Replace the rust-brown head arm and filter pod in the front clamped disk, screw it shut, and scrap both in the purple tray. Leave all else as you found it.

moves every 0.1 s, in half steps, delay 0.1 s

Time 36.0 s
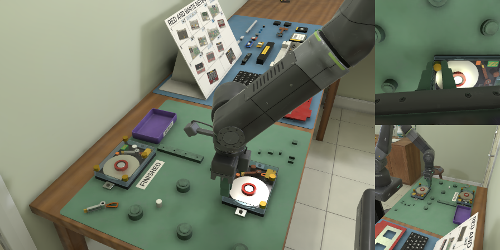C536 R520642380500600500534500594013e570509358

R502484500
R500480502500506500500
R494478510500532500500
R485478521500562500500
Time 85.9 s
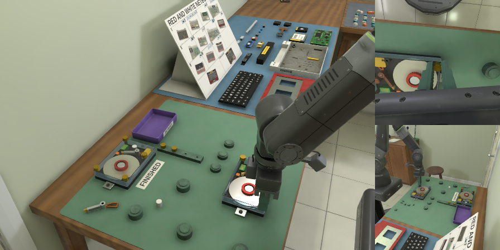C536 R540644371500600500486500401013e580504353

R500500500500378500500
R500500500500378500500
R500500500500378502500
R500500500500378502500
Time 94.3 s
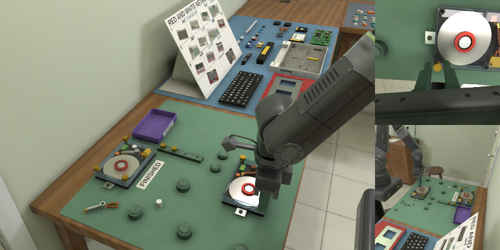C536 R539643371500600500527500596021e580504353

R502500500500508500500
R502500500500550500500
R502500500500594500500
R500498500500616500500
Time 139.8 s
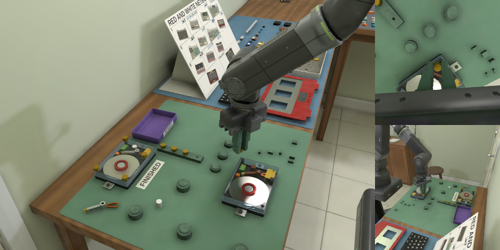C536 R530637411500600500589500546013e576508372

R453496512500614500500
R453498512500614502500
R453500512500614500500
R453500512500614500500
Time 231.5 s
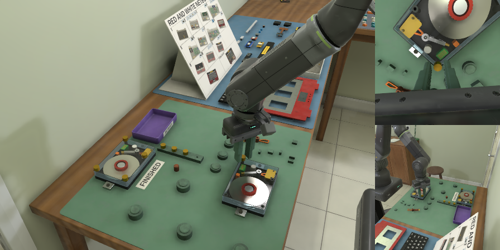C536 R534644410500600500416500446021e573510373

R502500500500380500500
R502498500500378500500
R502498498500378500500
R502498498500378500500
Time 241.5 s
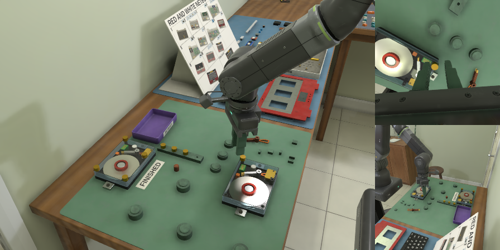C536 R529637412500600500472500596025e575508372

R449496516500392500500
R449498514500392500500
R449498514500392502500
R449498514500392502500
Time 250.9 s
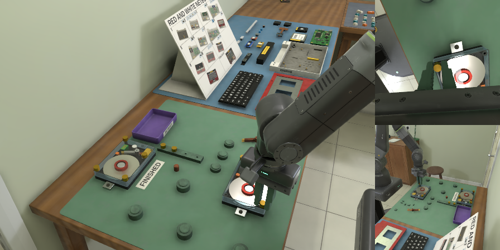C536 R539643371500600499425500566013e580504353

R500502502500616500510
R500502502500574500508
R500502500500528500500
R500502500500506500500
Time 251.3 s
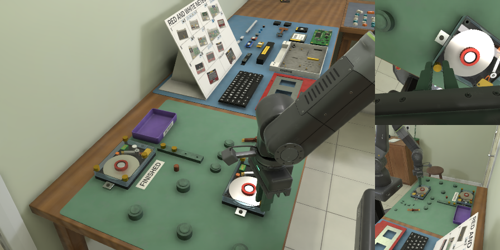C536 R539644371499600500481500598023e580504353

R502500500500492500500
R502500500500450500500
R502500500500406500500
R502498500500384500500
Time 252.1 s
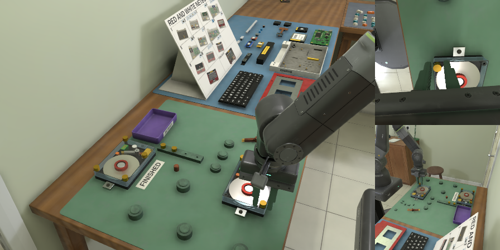C536 R539644371500600499403500526021e580504353

R502500500500378500500
R502498502500378500500
R502498502500380500500
R500500500500380500500
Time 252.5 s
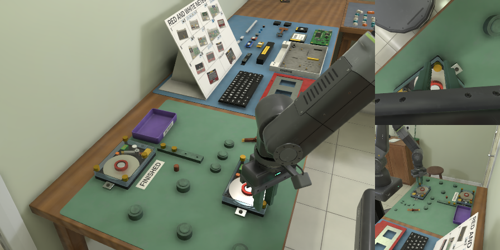C536 R539644371500600500419500441021e580504353

R500500500500378500500
R502498500500378500500
R502498500500378500500
R502500500500378500500
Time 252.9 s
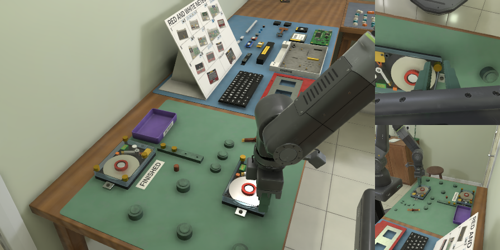C536 R539644371501600500495500400021e580504353

R500500502500380500500
R500498502500380500500
R500498500500378500500
R502500500500378500500
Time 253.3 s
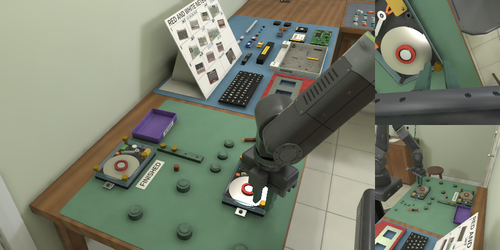C536 R539644371501600500575500433021e580504353

R502500500500380500500
R502498500500380500500
R500498500500378502500
R500500500500378500500
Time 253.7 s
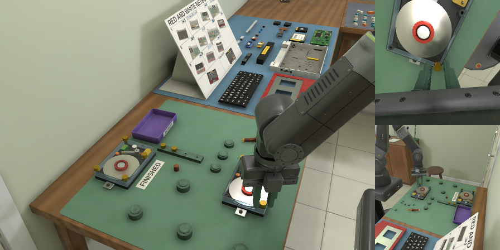C536 R539643371500600500596500527021e580504353

R502500500500378500500
R502498500500378500500
R502498500500386500479
R500500500500426500500
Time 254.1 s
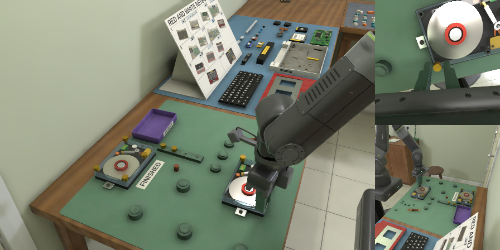C536 R539643371500600500541500591021e581504353

R500500500500468500500
R500500500500490500500
R502498500
hold
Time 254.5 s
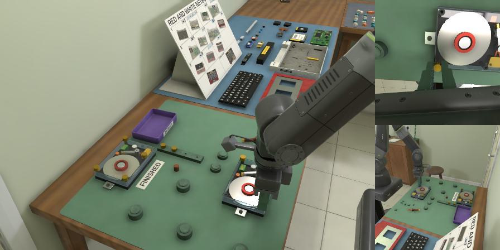C536 R539644371500600500527500596013e580504353

hold
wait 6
R504498500498550500500
R504498500498600500500
R504498500500620500500
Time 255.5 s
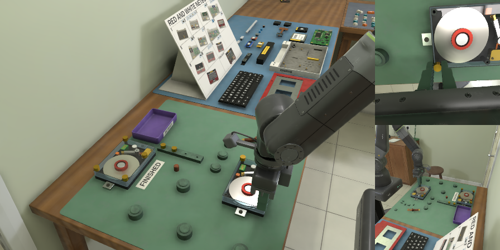C536 R539644371500600500558500581013e580504353

R502498500500622500500
R502498500500624500500
R502498500500624500500
R502498500500622500500
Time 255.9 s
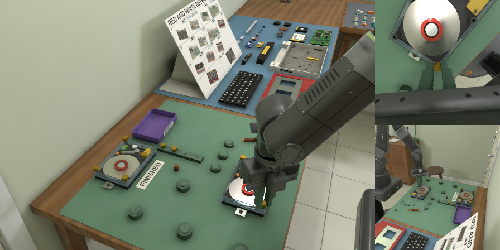C536 R539644371500600500599500516013e580504353

R502498500500622500500
R502498500500622500500
R502498500500622500500
R502498500500622500500
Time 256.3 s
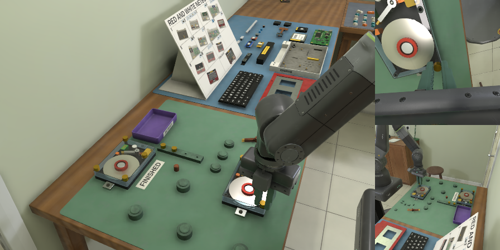C536 R539644371500600500566500425013e580504353

R502498500500622500500
R502498500500622500500
R502498500500622500500
R502498500500622500500
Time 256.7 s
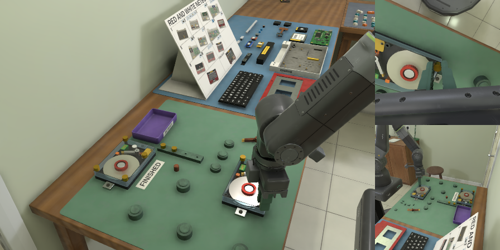C536 R540644371500600500494500400013e580504353

R502498502500622500500
R502498502500622500500
R502498502500622500500
R502498502500622500500
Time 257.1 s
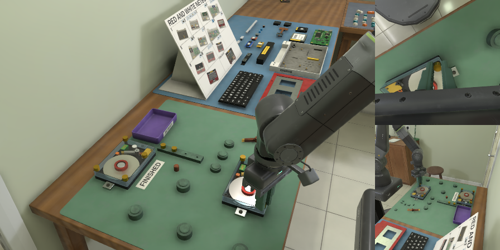C536 R539644371500600500412500452013e580504353

R502498502500622500500
R502498502500622500500
R502498502500622500500
R502498502500622500500
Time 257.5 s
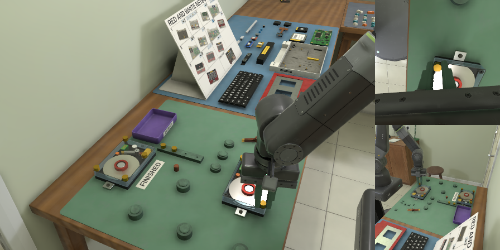C536 R539644371500600500408500538013e580504353

R502498502500622500500
R502498502500622500500
R502498502500614500510
R502498502500572500508
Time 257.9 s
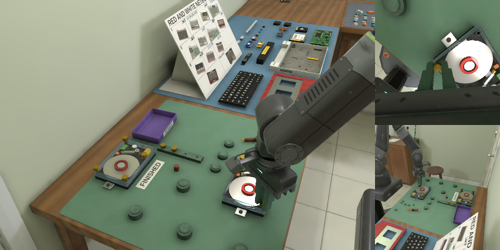C536 R539644371500600500461500592013e580504353

R504498502500528500500
hold
hold
hold
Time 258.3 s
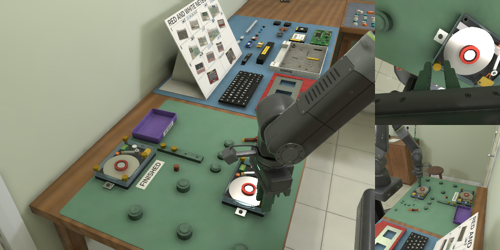C536 R540644371500600500482500598021e581504353

R500500500500492500500
R500500500500450500500
R500498500500404500500
R502498500500384500500
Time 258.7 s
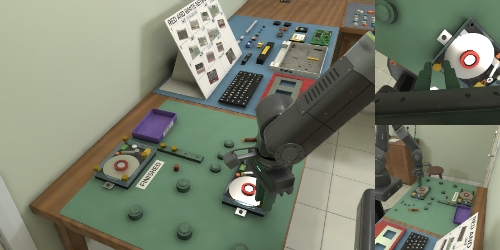C536 R540644371500600500449500586021e580504353

R502500500500380500500
R502500500500378500500
R500500500500378500500
R500498500500378500500
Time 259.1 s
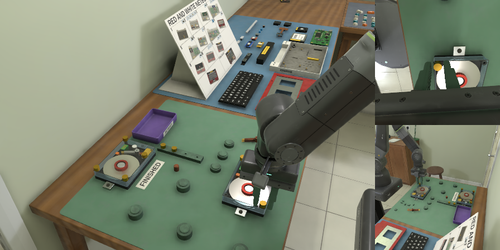C536 R540644371500600500401500515021e580504353

R500498500500380500500
R502500500500380500500
R502500500500378500500
R502500500500378500500
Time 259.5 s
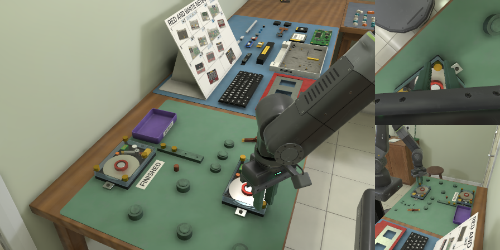C536 R540644371500600500419500441021e580504353

R500498500500378500500
R502498500500378500500
R502500500500380500500
R502500500500380500500
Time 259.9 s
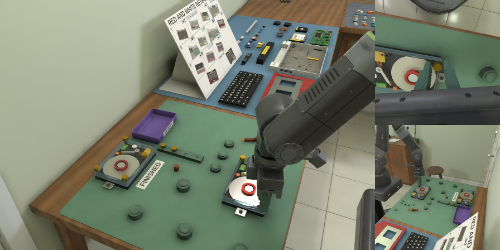C536 R540643371500600500495500400021e581504353

R500500500500378500500
R500498500500378500500
R502498500500378500500
R502500500500380500500
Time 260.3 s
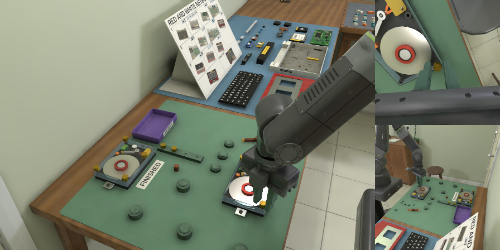C536 R539643371500600500575500433021e580504353

R502500500500380500500
R500500500500378502500
R500498500500378502500
R502498502500378500500
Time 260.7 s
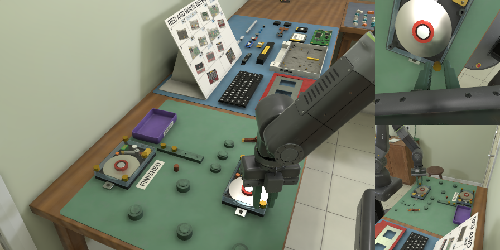C536 R539644371500600500599500516021e580504353

R502500502500378500500
R500500500500380500500
R500500500500388500479
R502498500500424500500
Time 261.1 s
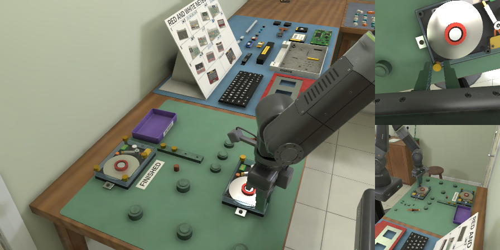C536 R539643371500600500550500587021e580504353

R502500500500466500500
R502498500500490500500
hold
hold
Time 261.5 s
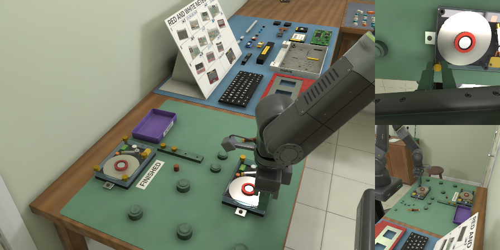C536 R539644371500600500527500596013e580504353

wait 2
R502498500500550500500
R502498500500600500500
R502498500500620500500
R502498500500622500500
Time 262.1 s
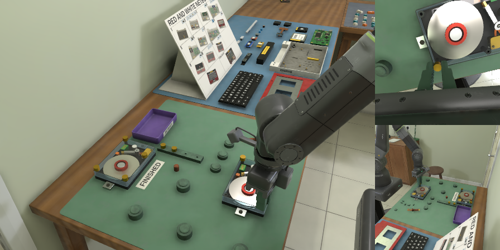C536 R539644371500600500567500574013e580504353

R502498500500622500500
R502498500500622500500
R502498500500622500500
R502498500500622500500
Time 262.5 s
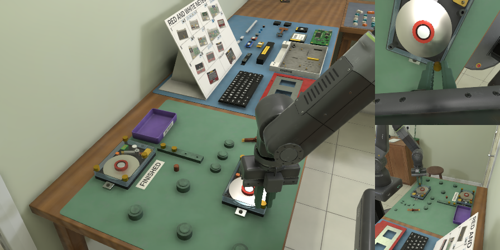C536 R539644371500600500600500494013e580504353

R502498500500622500500
R502498500500622500500
R502498500500622500500
R502498500500622500500
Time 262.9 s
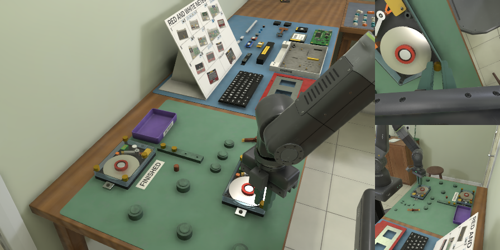C536 R539644371500600500558500418013e580504353

R502498500500622500500
R502498500500622500500
R502498500500622500500
R502498500500622500500
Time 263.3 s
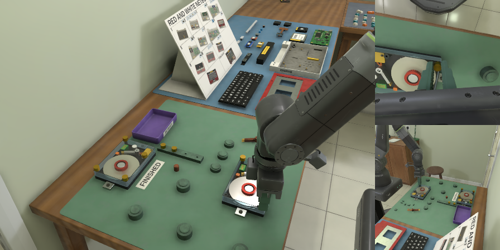C536 R539644371500600500472500404013e580504353

R502498502500622500500
R502498502500622500500
R502498502500622500500
R502498502500622500500
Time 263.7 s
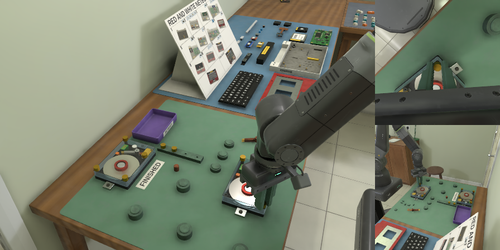C536 R539644371500600500408500462013e580504353

R502498502500622500500
R502498502500622500500
R502498502500622500500
R502498502500622500500
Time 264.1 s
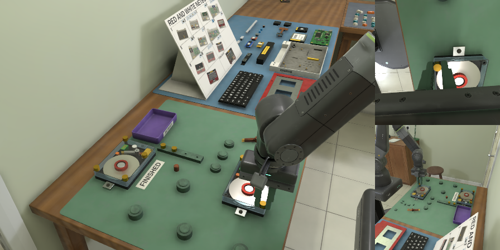C536 R539644371500600500412500548013e580504353

R502498502500622500500
R502498502500614500510
R502498500500574500508
hold
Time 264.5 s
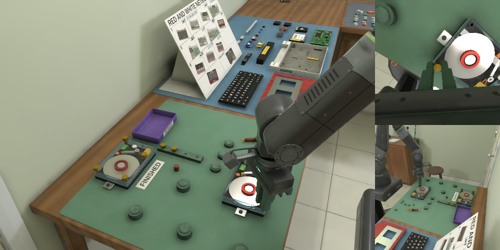C536 R539644371500600500477500597013e580504353

hold
hold
hold
R502500502500492500500
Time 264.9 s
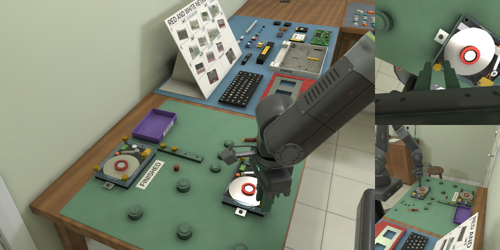C536 R540644371500600500482500598021e580504353

R502500502500452500500
R502500500500406500500
R500500500500384500500
R500500500500378500500
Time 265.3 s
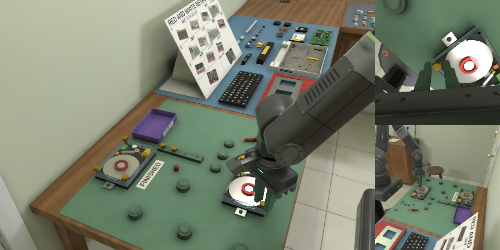C536 R540644371500600500440500580021e580504353

R500498500500378500500
R502498500500378500500
R502500500500378500500
R502500500500380500500
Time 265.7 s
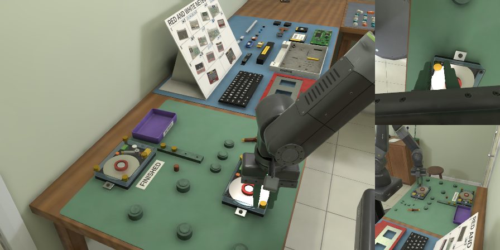C536 R540644371500600500400500504021e580504353

R500500500500380500500
R500498500500378500500
R502498500500378500500
R502500500500380500500
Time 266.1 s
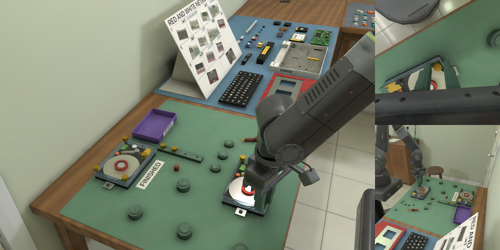C536 R539644371500600500434500425021e580504353

R502500500500380500500
R500500500500378500500
R500498500500378500500
R500498500500378500500
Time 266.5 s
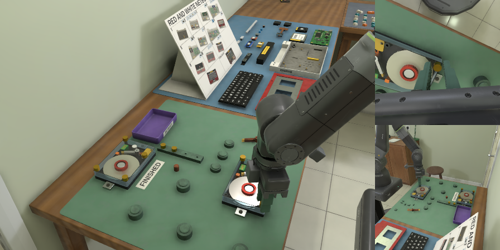C536 R540644371500600500517500402021e580504353

R502500500500378500500
R502500502502380500500
R502500502502380500500
R502498500500378500500
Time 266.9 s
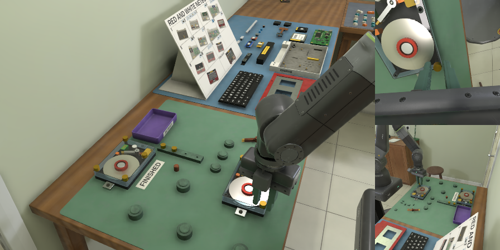C536 R540644371500600500587500451021e580504353

R502498500500378500500
R500500500500378500500
R500500500500378500500
R500500500500380500500
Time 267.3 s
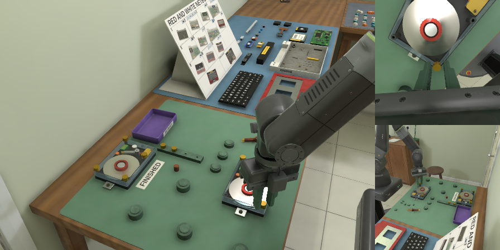C536 R540644371500600500593500538021e580504353

R502498500500380500500
R502498500500386500479
R502500500500424500500
R502500500500466500500
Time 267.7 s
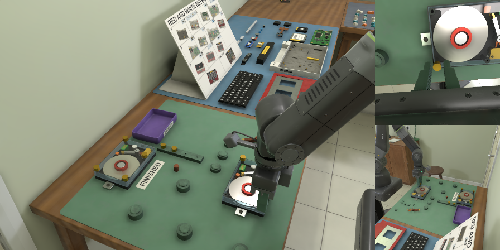C536 R540644371500600500534500594021e580504353

hold
hold
R502500500500500500500
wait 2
R502500500500550500500
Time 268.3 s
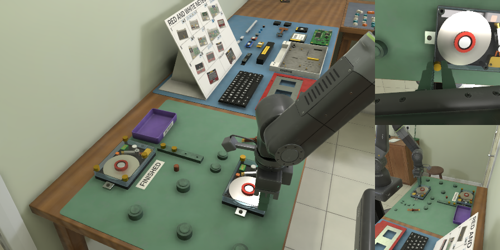C536 R540644371500600500527500596012e580504353

R502500500500600500500
R502500500500620500500
R502500502500622500500
R502500502500622500500
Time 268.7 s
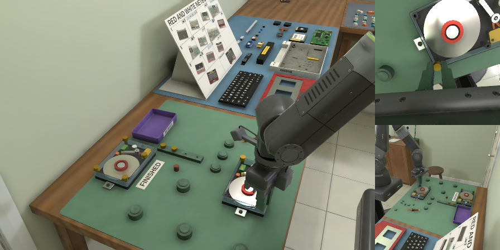C536 R539644371500600500575500566012e580504353

R502500502500622500500
R502500502500622500500
R502500502500622500500
R502500502500622500500
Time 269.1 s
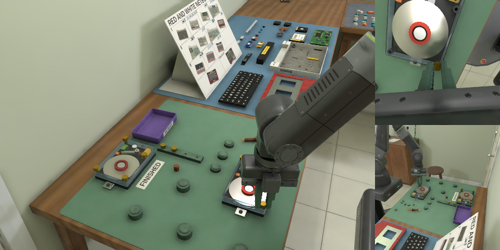C536 R539644371500600500596500472012e580504353

R502500502500622500500
R504500502500622500500
R504500502500622500500
R504500502500622500500
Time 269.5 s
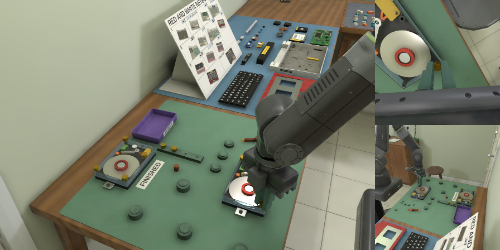C536 R539644371500600500538500408012e580504353

R504500500500622500500
R504500500500622498500
R504500500500622498500
R504500500500622500500
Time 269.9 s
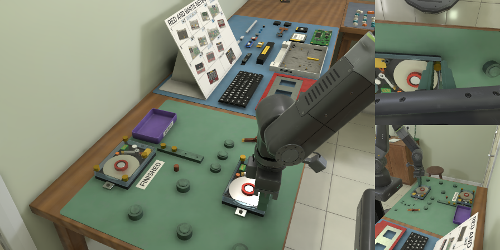C536 R539644371500600500462500408012e580504353

R502500500500622500500
R502500500500622500500
R502500500500622500500
R502500500500622500500
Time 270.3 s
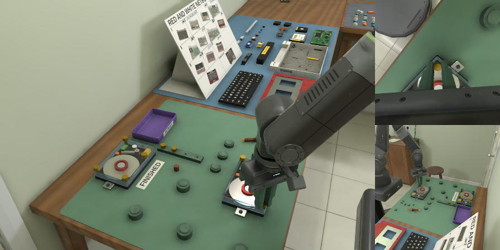C536 R539644371500600500404500472012e580504353

R502500500500622500500
R502500500500622500500
R502500500500622500500
R502500500500622500500
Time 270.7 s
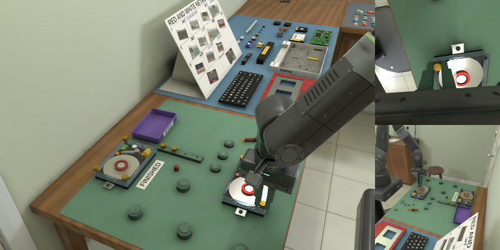C536 R539644371500600500418500558012e580504353

R502500500500614502510
R502500500500572502509
R502498500500528500500
hold
